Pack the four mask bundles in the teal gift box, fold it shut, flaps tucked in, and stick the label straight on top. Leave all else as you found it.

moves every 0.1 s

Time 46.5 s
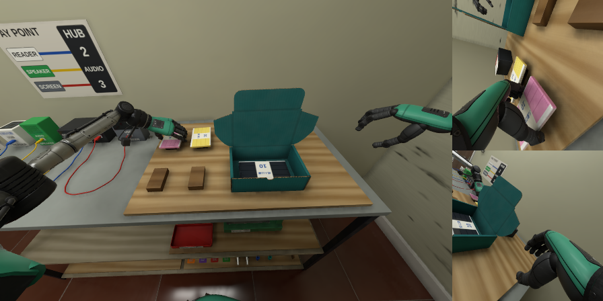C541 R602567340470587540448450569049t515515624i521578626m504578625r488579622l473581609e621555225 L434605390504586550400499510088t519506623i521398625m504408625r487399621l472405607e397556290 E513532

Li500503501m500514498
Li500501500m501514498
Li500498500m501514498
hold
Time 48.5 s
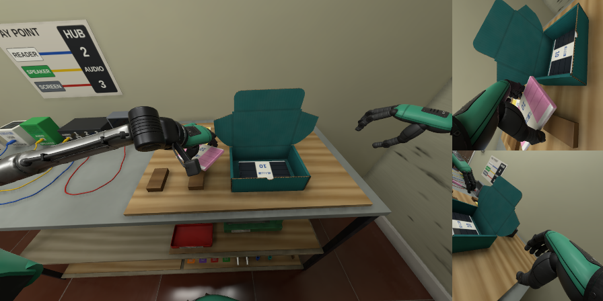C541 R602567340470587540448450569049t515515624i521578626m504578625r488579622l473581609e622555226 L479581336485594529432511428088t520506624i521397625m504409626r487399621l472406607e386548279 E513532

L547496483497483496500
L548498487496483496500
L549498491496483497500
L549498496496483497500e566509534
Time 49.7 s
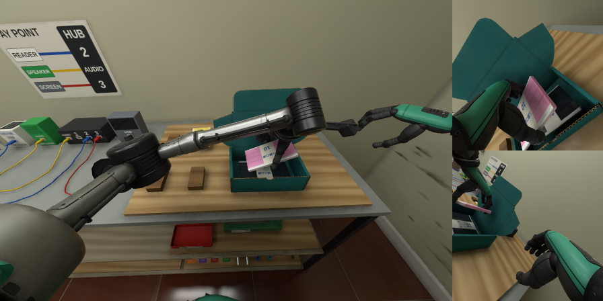C541 R602568340470587540448450569049t515515624i521578626m504578625r488579622l473581609e621555226 L530581336485599505490504401088t520506624i521397625m504409626r487399621l472406607e452556307 E513532

hold
hold
hold
L500514504500500499500
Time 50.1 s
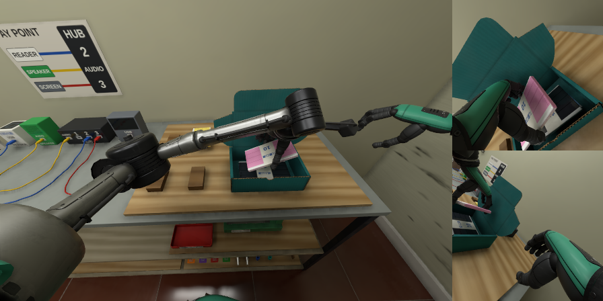C541 R602567340470587540448450569049t515515624i521578626m504578625r488579622l473581609e621555226 L530581336486599505490504401088t520506624i521397625m504409626r487399621l472406607e452556307 E513532

L499527508
L498533507
L498532504
L499528501
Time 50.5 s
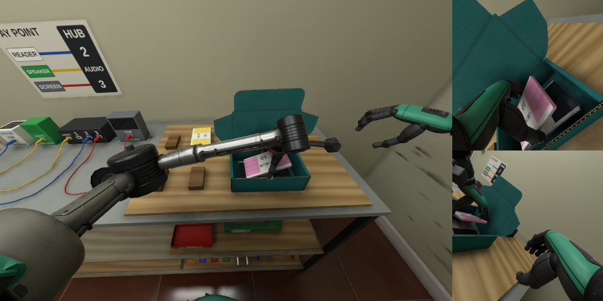C541 R602567340470587540448450569049t515515624i521578626m504578625r488579622l473581609e621555225 L530595339486599505490504401088t520506624i521397625m504409626r487399621l472406607e449562306 E513532

L500522500
L500517500e497504499
L500515500
L500508500
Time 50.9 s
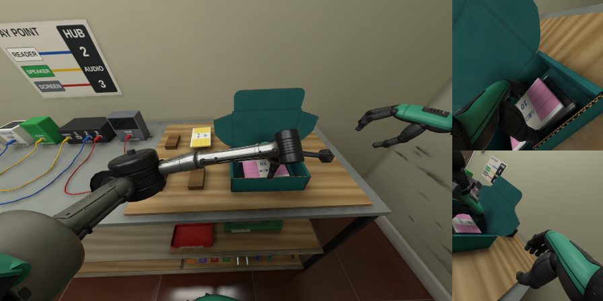C541 R602567340470587540448450569049t515515624i521578626m504578625r488579622l473581609e621555226 L530602339487599505490504401088t520506624i521397625m504409625r487399621l472406607e449564305 E513532

hold
Lm500505500
Lm501507499
Lt497505500m500496500
Lt497501501m501488500
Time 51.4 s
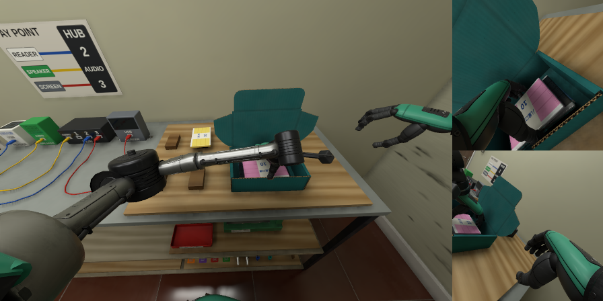C541 R602567340470587540448450569049t515515624i521578626m504578625r488579622l473581609e621555226 L530602339487599506490504401090t519507624i521397625m504408625r487399621l472406607e448564305 E513532

Lt498496502m501485499
Lt499504498m501485498
Lt500506498i500502501m500489498
Li500506502m499501501
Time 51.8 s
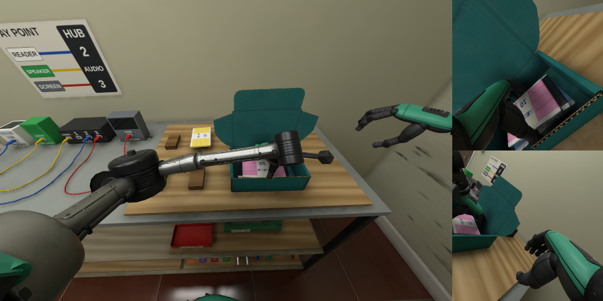C541 R602567340470587540448450569049t515515624i521578626m504578625r488579622l473581609e621555226 L530602339487599506490504401096t516511623i521397625m505390624r487399621l472406607e448565305 E513532

Lm499507502
Li500504501m499511502
Li500501500m500506501
Li500498499m500502500
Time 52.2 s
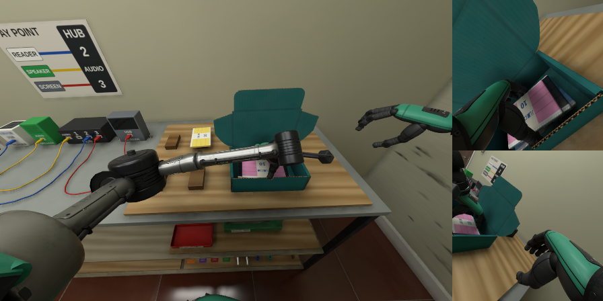C541 R602567340470587540448450569049t515515624i521578626m504578625r488579622l473581609e621555226 L530602339487599506490504401096t517513623i521399626m503399626r487399621l472406607e448564305 E513532

Li501500500
Li500504501
Li500506502
L500497500i500506502
L500479500
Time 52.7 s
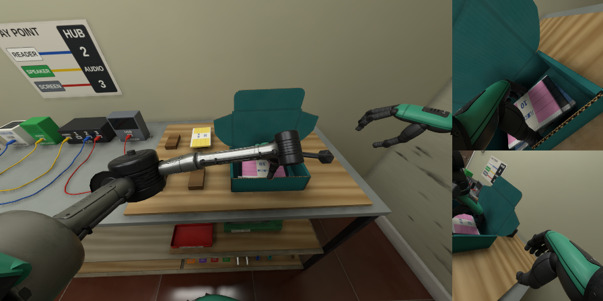C541 R602567340470587540448450569049t515515624i521578626m504578625r488579622l473581609e621555226 L530602339487599506490504401096t517513623i521401626m503399625r487399621l472406607e448564305 E513532

L497462499500502500500i500499500
L485462494501508502500t499499500i500494498m500499500
L470472490502514503500t499498501i500494498
L460483488503517504500t499497501e451491499
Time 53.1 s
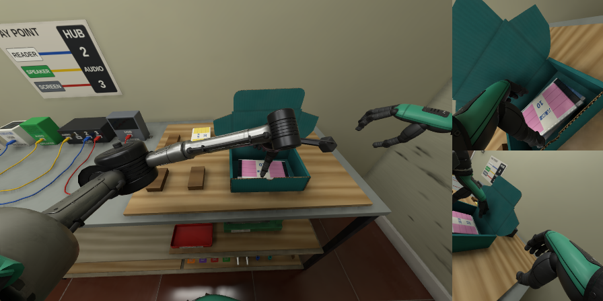C541 R602567340469586540448450569049t515515624i521578626m504578625r488579622l473581609e621555226 L525589337486599508482505402096t516512623i521401626m503398625r487399621l472406607e441560306 E513532

L456490489504518504500i500495499e445492494
L456494490503518504500e443493489
L455497491503518505500
L455498495503518505500
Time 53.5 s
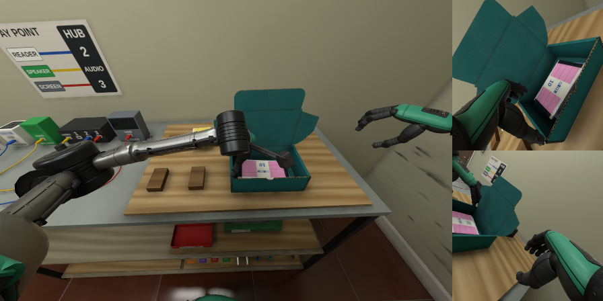C541 R602567340469586540448450569049t515515624i521578626m504578625r488579622l473581609e621555226 L505584333483597519453509412096t516509624i521397625m503398625r487399621l472406607e417557302 E513532

L455500497503518504500
L455501500503518504500
L455503504503518504500
L457504511503518504500
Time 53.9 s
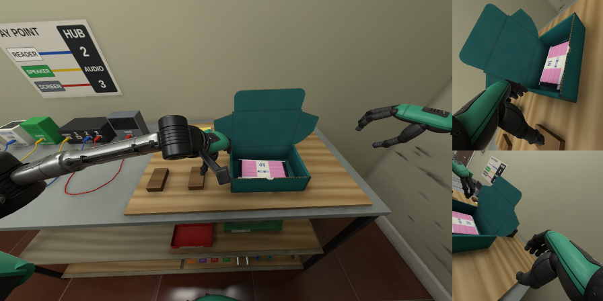C541 R602567340469586540448450569049t515515624i521578626m504578625r488579622l473581609e622555226 L485585333484594528431510428096t516509624i521397625m503398625r487399621l472406607e393551287 E513532

L460504517503518504500
L464505524503518504500
L469505530503518504500
L476505536504517504500
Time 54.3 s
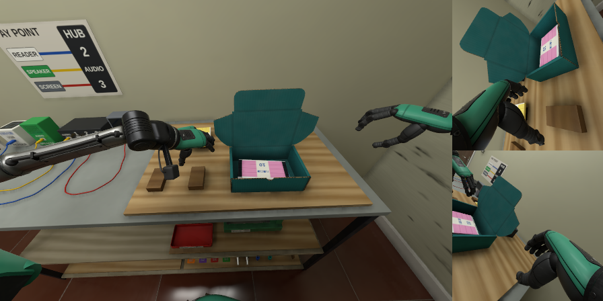C541 R602567340470586540448450569049t515515624i521578626m504578625r488579622l473581609e622555226 L470587343487592537414508450096t516509624i521397625m503398625r487399621l472406607e381544273 E513532

L482505540504517504500
L488505542504518504500
L493503543504519504500e513505519
L497502544504518504500
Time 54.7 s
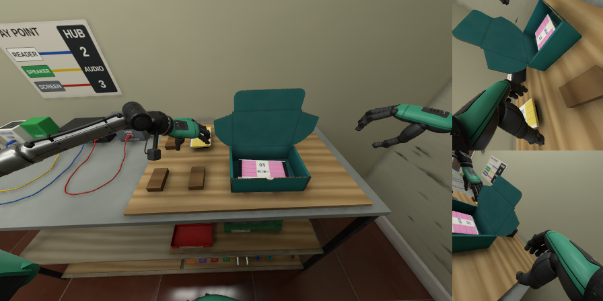C541 R602567340470587540448450569049t515515624i521578626m504578625r488579622l473581609e622555226 L464589361493589544403505475096t516509624i521397625m503398625r487399621l472406607e384546278 E513532

L500502544504518504500
L503504543504518504500
L504503541504517504500
L503502526503511502500
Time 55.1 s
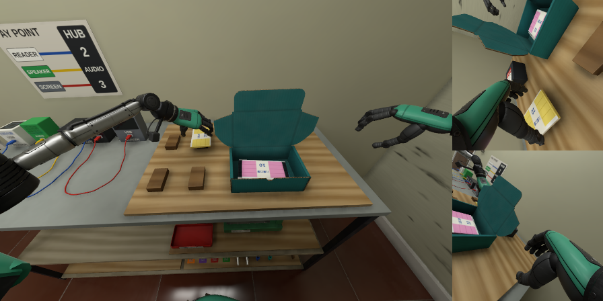C541 R602568340470587540448450569049t515515624i521578626m504578625r488579622l473581609e621555226 L466591380501587549400500501096t516509624i521397625m503398625r487399621l472406607e396550290 E513532

L501501509502504501500
hold
hold
hold
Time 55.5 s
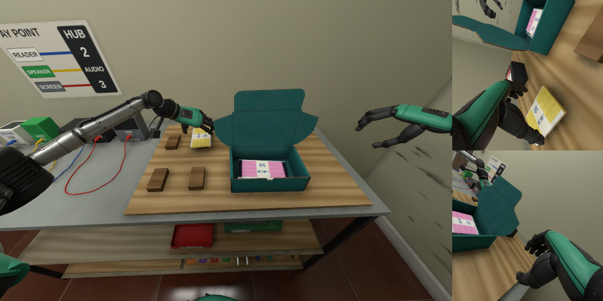C541 R602567340470587540448450569049t515515624i521578626m504578625r488579622l473581609e622555226 L466591383502586551400499505096t516509624i521397625m503398625r487399621l472406607e398551292 E513532

hold
L500509505500499500500t499504499i500497499m501495500r500494500l500490495
L501517510t499507497i500494497m501491498r500490498l500488494
L501519512500499499500
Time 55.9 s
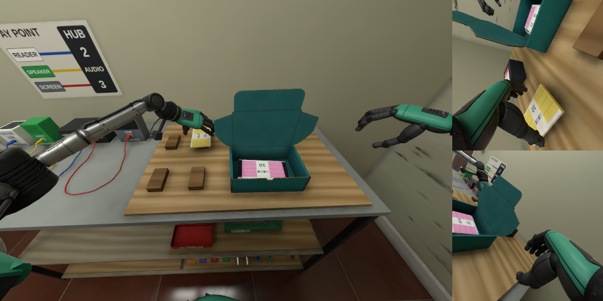C541 R602567340470587540448450569049t515515624i521578626m504578625r488579622l473581609e621555226 L466594384501586550400499504096t515511623i521395624m504395626r487395621l472400605e399553293 E513532

L501517511t500504498
L500515509l500496497
L500513507
L500512507l500498498
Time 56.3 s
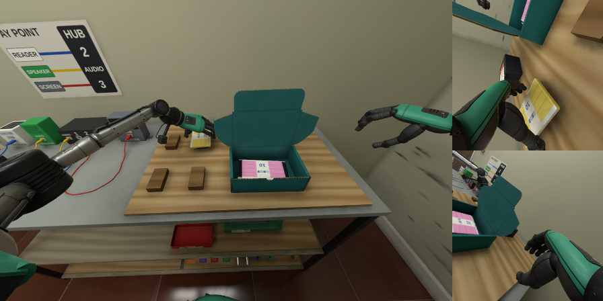C541 R602568340470587540448450569049t515515624i521578626m504578625r488579622l473581609e621555226 L466602389502586550400500503096t515516621i521391622m504389624r487389619l473395601e403556294 E513532

L500511507
L500507504l499498499
Ll499496498
Ll499498498
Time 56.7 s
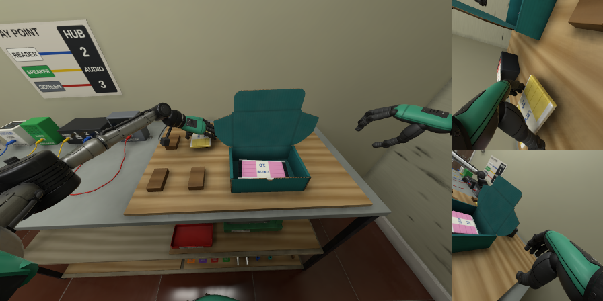C541 R602568340470587540448450569049t515515624i521578626m504578625r488579622l473581609e621555225 L466605391502586551400500504096t515516621i521391622m504389624r487389619l472394601e405557295 E513532

Ll499497498
hold
hold
Lt502485504i500506503m500515502r500510502l500509505
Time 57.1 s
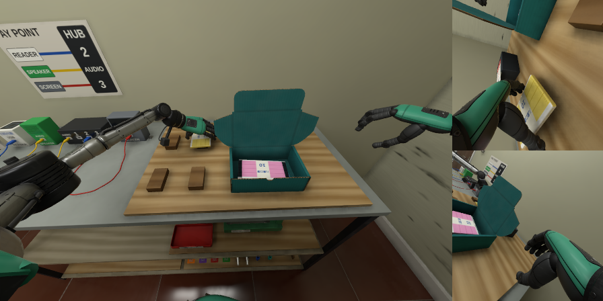C541 R602568340470587540448450569049t515515624i521578626m504578625r488579622l473581609e621555226 L466605391502586551400500503096t515516621i521391622m504390624r487390620l472392600e405557295 E513532

Ll499509505
Lt502487502i500506502m500515501l500509505
Lt501492501i500502501m500511500l500505502
Lt501496500i500504502m499511500
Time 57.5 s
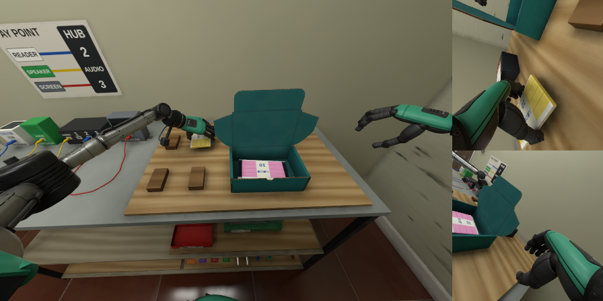C541 R602568340470587540448450569049t515515624i521578626m504578625r488579622l473581609e621555226 L466605391502586551400500503088t517504624i521395625m504406625r487399621l472406607e405557295 E513532

Lt501495500i500506502m499515499
Lm499515499l500501501
Lt500488501i500506502m500515498l501502501
Lt499487501i501504501l501501500
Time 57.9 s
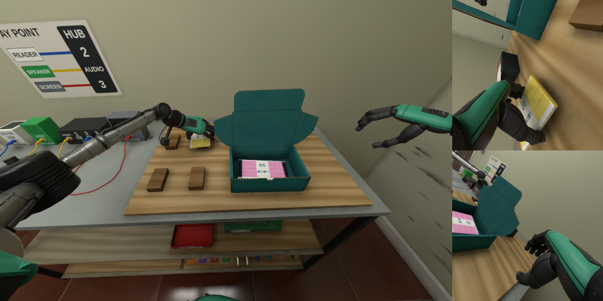C541 R602568340470587540448450569049t515515624i521578626m504578625r488579622l473581609e621555226 L466605391502586551400500503087t519506624i520398626m503410626r487399621l473408608e405557295 E513532

Li501502501m502514498l500499500
hold
hold
L497485485499493498500i500498499m500503500e480489490
L494470469498485496500i500496499m499505500
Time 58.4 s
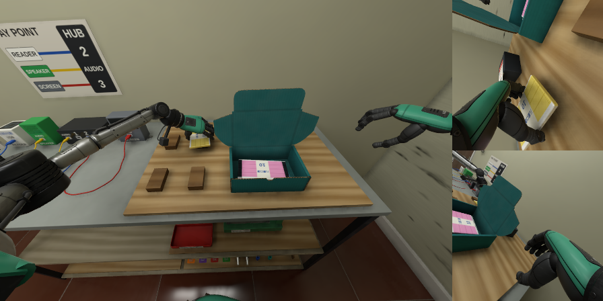C541 R602568340469587540448450569049t515515624i521578626m504578625r488579622l473581609e621555225 L465600386499587550400501496087t519504624i521397625m504407626r487399621l472406607e402555293 E513532

L493467458498482495500i499495498m499509499
L495474454497482495500i499501501m500514499
L498480453496482495500i499505502
L501482454496483495500i500504502
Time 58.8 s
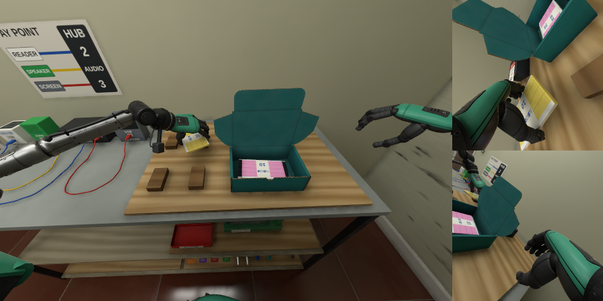C541 R602567340470586540448450569049t515515624i521578626m504578625r488579622l473581609e622555226 L463590367493589545405508470087t519503624i520395624m503407626r487399621l472406607e387547281 E513532

L505483454496483496500
L508485454496482496500
L514487456496482495500
L521488459496482495500
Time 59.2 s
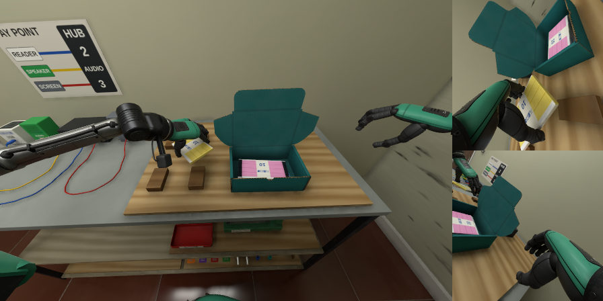C541 R602567340470586540448450569049t515515624i521578626m504578625r488579622l473581609e622555226 L468584348488592538417512446087t519504624i520396625m503408626r487399621l472406607e381543273 E513532

L529490464496482496500
L535493470496482496500e521510529
L540494477495482496500
L544495483495482496500
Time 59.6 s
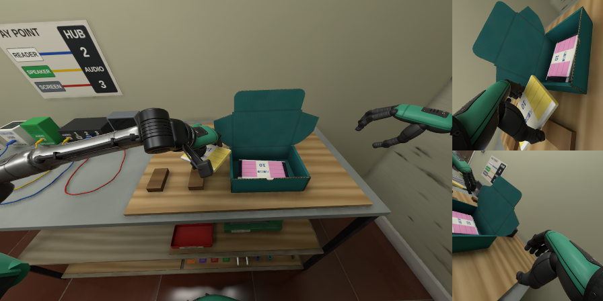C541 R602567340470587540448450569049t515515624i521578626m504578625r488579622l473581609e622555226 L481581336485594530433513427087t519504624i521396625m503408626r487399621l472406607e389547284 E513532

L547497489496482496500
L548498495496483496500
L549498499496483496500e563508536
L549498502496482496500
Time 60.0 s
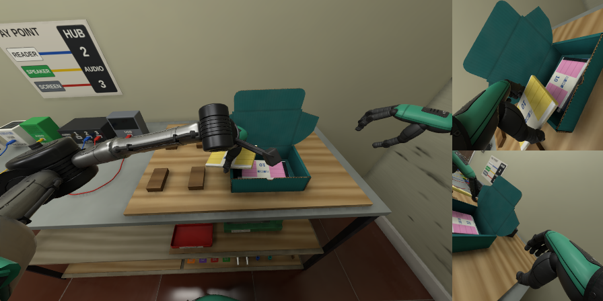C541 R602567340470587540448450569049t515515624i521578626m504578625r488579622l473581609e621555225 L504580333484597519458510410087t519504624i521396625m503408626r487399621l472406607e414553301 E513532

L549499504496482496500
L549499507496483496500
L549500509496483497500
L546501509496484497500
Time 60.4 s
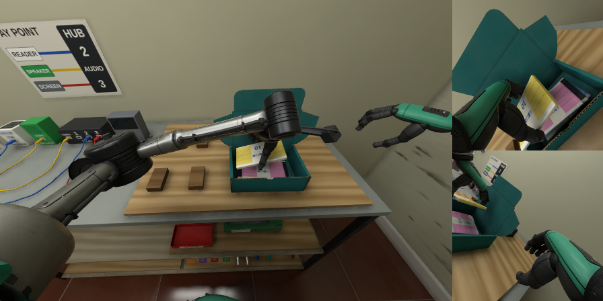C541 R602567340470587540448450569049t515515624i521578626m504578625r488579622l473581609e621555225 L522580335485598509481506402087t519504624i521396625m503408626r487399621l472406607e441555308 E513532

L529501506498490497500
Le510496500
hold
hold
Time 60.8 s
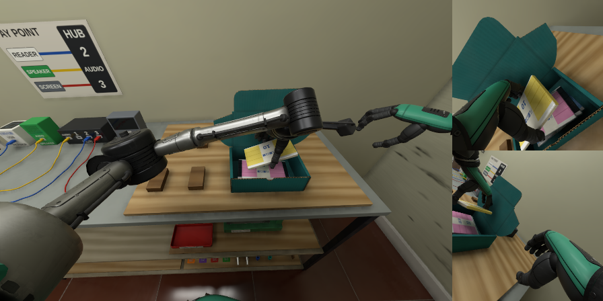C541 R602567340470587540448450569049t515515624i521578626m504578625r488579622l473581609e622555226 L530580337486599506490505401087t519504624i521396625m503408626r487399621l472406608e450554308 E513532

hold
L501500500
hold
L501500500
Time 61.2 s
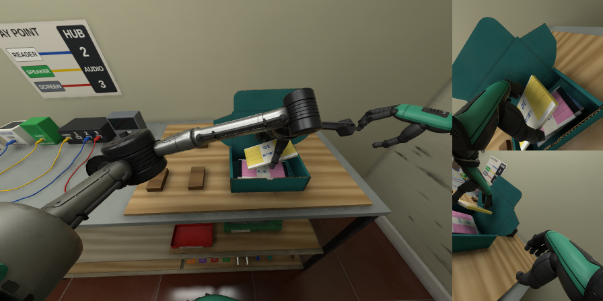C541 R602567340470587540448450569049t515515624i521578626m504578625r488579622l473581609e621555226 L530581337487599506490505401087t519504624i521396625m503408626r487399621l472406607e450554308 E513532

hold
hold
hold
L499516503
L497532505499501501500
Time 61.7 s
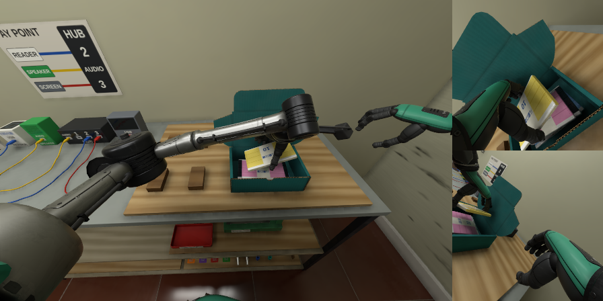C541 R602567340470586540448450569049t515515624i521578626m504578625r488579622l473581609e621555226 L530585338486599506489504401087t519504624i521396625m503408626r487399621l472406607e450555308 E513532

L497536503
L499530501500500500500
L500524500
L500518500
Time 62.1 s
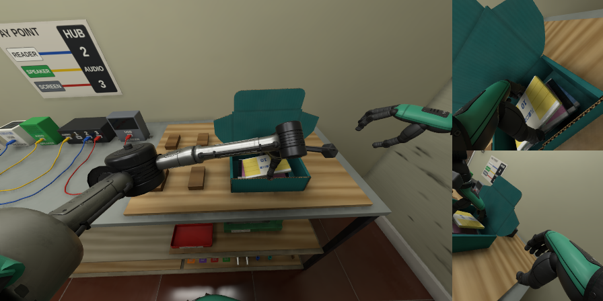C541 R602567340470587540448450569049t515515624i521578626m504578625r488579622l473581609e621555225 L529597338486599506489504401087t519504624i520396625m503408626r487399621l472406608e448561306 E513532

L500510500
hold
Li501497499
Li502495498
Li502494498
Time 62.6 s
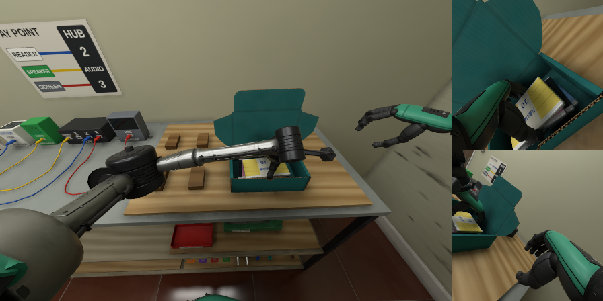C541 R602567340470587540448450569049t515515624i521578626m504578625r488579622l473581609e621555226 L529599338486599506489504401087t519504624i521397625m503407626r487399621l472406607e448562305 E513532

Li502494498
L499499499i501495498
Li499502501
hold
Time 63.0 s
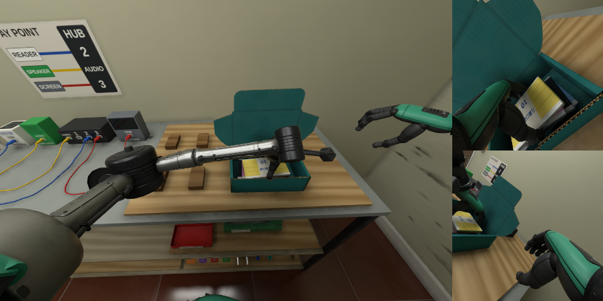C541 R602567340470587540448450569049t515515624i521578626m504578625r488579622l473581609e621555226 L529599338486599506489504401087t519504624i522395624m503407626r487399621l472406608e448562305 E513532

hold
Lt497505501i499502501m500488500
Lt497497502m500485498
Li500501500m500485498
Lt498505499m500495499
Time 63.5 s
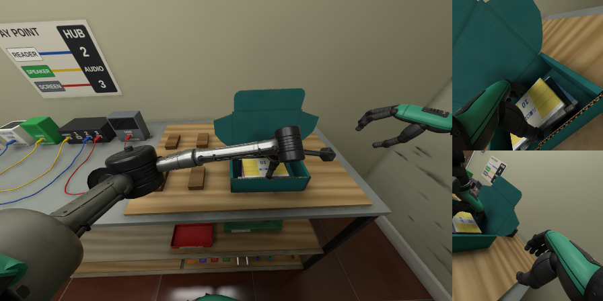C541 R602567340470587540448450569049t515515624i521578626m504578625r488579622l473581609e621555226 L529599338486599506489504401093t517503625i521398625m503393624r487399621l472406608e448562305 E513532

Lt498512496i500498499m500503501
Lt499515494i500494498m500505501
Lt500505498i500493498m500504501
Lt500499501i500497499
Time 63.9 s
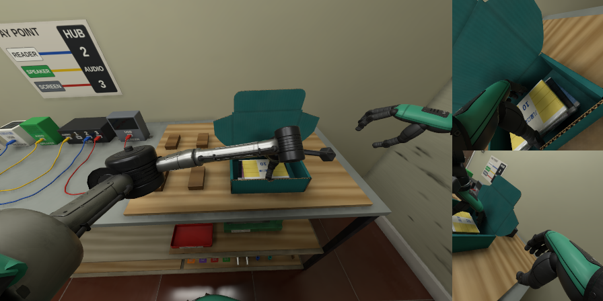C541 R602567340470587540448450569049t515515624i521578626m504578625r488579622l473581609e621555225 L529599338486599506489504401096t515516621i521395625m503397625r487399621l472406607e448562305 E513532

Lt495498500m500501500
Lt499494502i500502501
Lm501500500
Lt503496502m501500500
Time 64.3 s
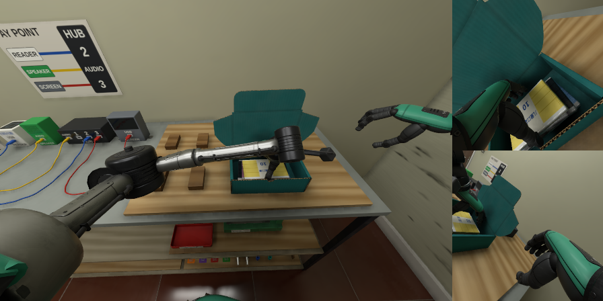C541 R602567340470587540448450569049t515515624i521578626m504578625r488579622l473581609e621555226 L529599338486599506489504401096t514511623i521396625m503398625r487399621l472406607e448562305 E513532

hold
hold
hold
R499500500500501501500 L499497500r500501500l500499500
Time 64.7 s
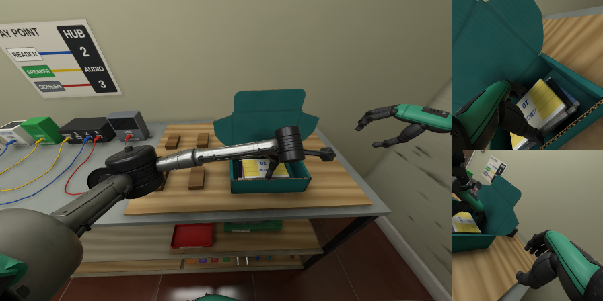C541 R602567340470587540448450569049t515515624i521578626m504578625r488579622l473581609e621555226 L529599338486599506489504401096t515509624i521398625m504397625r487399621l472406607e448562305 E513532

R496501503497504505500 L499486500t500494500i500504500m500506500r500507500l500504501e500491503
R493502506494507510500 L497474500500500499500t500488500i500510500m500512500r500512500l500510502
R490502507493508513500 L485471498501497493500t500489500m500512500r500512500l500511501
R489503507493508513500 L472475496502495486500t500489500i500506499m500512500r500512500l500503500
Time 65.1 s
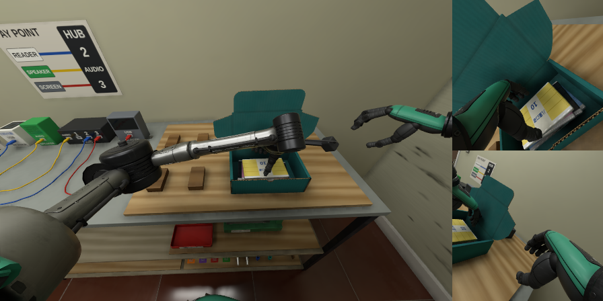C541 R599568342462585537461449576049t515515624i521578626m504578625r488579622l473581609e621556226 L526590338490599506491505401075t515498624i521408626m504408625r487411621l473416610e444559307 E513532

R489502508493509513500 L464484495502494483500t500488500i500507499m500512500r500510500l500503499
R489502508493509513500 L463491495502493483500t500489500i500510500m500510500r500505500
R489503507494509513500 L465495496502493483500t500497500i500510500m500505500r500503500l500502500
R490503507494509513500 L468497497502493483500t500497500i500505500m500502500r500502500e451506482
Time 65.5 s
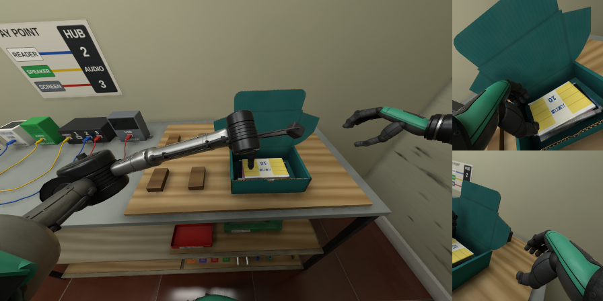C541 R594569346450579534481451585049t515515624i521578626m504578625r488579622l473581609e621557227 L513585336515598510503510401052t515486625i521418626m504421625r487420621l473419609e424564302 E513532

R490503507493508513500 L469498498502493483500t500501500i500499500e453502479
R489503507493508513500 L469498498502493483500t500494499i500502499m500503499
R489502507493509512500 L470497499502494483500t500499500i500503500m500501500
R490503507493509512500 L471497501502494484500t500495500m500501500
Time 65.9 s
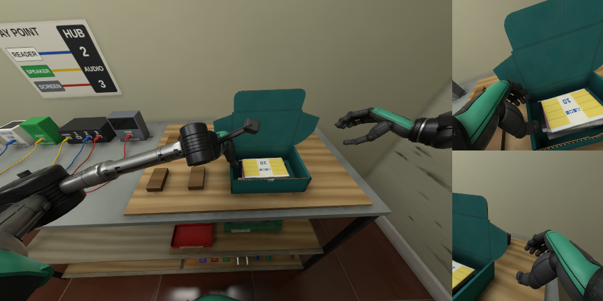C541 R589570349439572533501459591049t515515624i521578626m504578625r488579622l473581609e620558228 L500584336538591516515511402047t515483624i521421625m504423625r487421621l472419609e403564291 E513532

R491503508493509513500 L472496503503493484500t500501500m500499500
R490505508493509513500 L473496505503493483500
R490504507494509513500 L474495507503493483500
R490503507494508513500 L475493510503494483500
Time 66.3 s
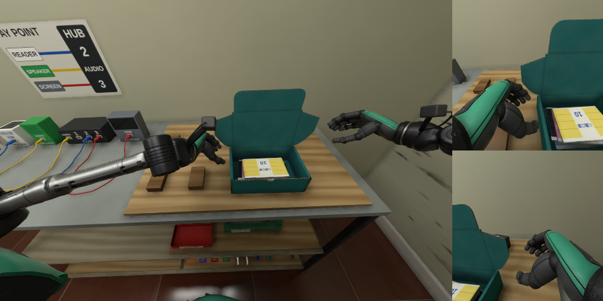C541 R585572352430562535520470593049t515515624i521578626m504578625r488579622l473581609e620558229 L489582338557578525528510405047t515484624i521422626m504422625r487421621l472419609e388559277 E513532

R490503507493508513500 L477492513503494483500
R489503507493509512500 L478492517503494483500
R489504506493509512500e501493503 L482491521503493483500
R489503505493509513500 L486490525503493483500
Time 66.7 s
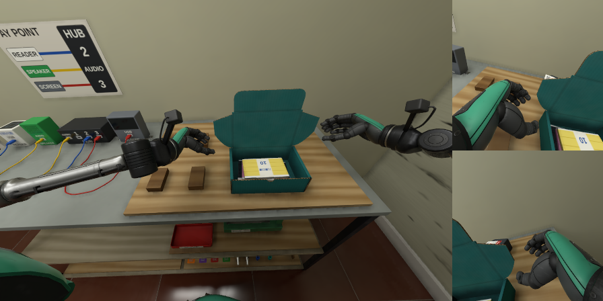C541 R580573355423552538536485592049t515515624i521578626m504578625r488579622l473581609e620557231 L481577346572560534539506408047t515484624i521422626m504422625r487421621l472419609e380551268 E513532

R489502504493509513500 L496490528503494483500
R488502503493508512500 L504491528503494484500
R492501502496505508500 L505494518502496490500
L502498507
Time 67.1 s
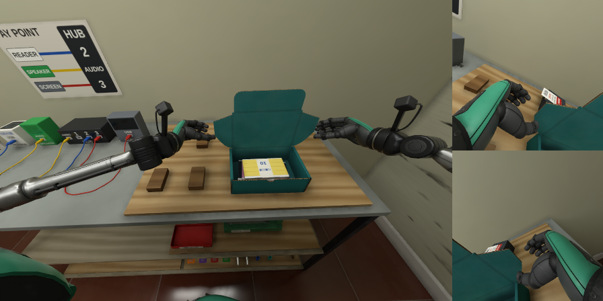C541 R575573357420542542547500588049t515515624i521578626m504578625r488579622l473581609e620556232 L481574357580543542546500411047t515484624i521422626m504422625r487421621l472419609e382556270 E513532

R500499499 Le500498502
L500499499
hold
R498499501 L502500500
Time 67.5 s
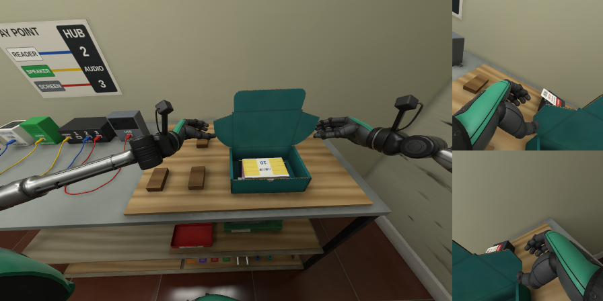C541 R575573357420542543547500588049t515515624i521578626m504578625r488579622l473581609e620556232 L481573357580543542547500412047t515484624i521422626m504422625r487421621l472419609e382555271 E513532

R487498505 L514500503
R475496509499500499500 L526500505
R471496510499501499500 L531501506500499500500
R473496509500502500500 L530501506
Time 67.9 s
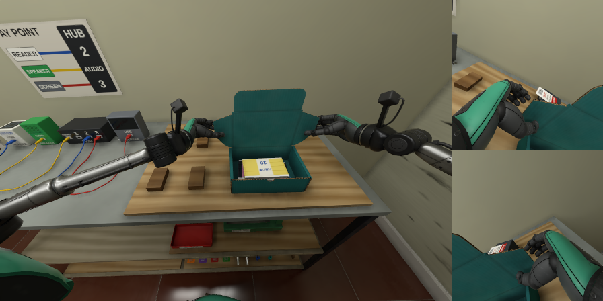C541 R567572360420543542547500588049t515515624i521578626m504578625r488579622l473581609e618556237 L490573359580543543547500412047t515484624i521422626m504422625r487421621l472419609e389564277 E513532

R478498505500503500500 L526500504501497499500
R482499502500505500500 L520499502501495499500
R486499500500509500500 L515500499500492500500e523514513
R488499498500513500500e493515502 L512500498500488500500e525514513
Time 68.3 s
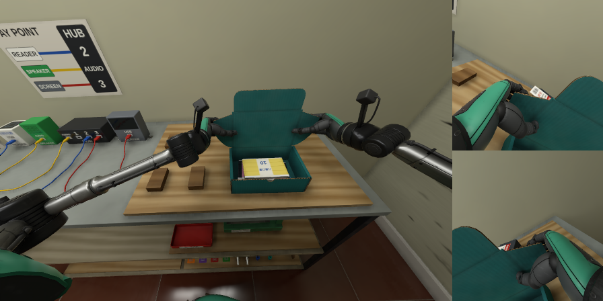C541 R559571362424543548554500584049t515515624i521578626m504578625r488579622l473581609e615561240 L499574360577542548553500415047t515484624i521422626m504422625r487421621l472419609e399572283 E513532

R492499497500517500500e492517501 L508499497500484500500e529516511
R496499496500519500500 L505499495500482500500e531517510
R497499495501519500500 L504500494500481500500e533516510
R496499494501519500500 L505500494500481500500e535514510
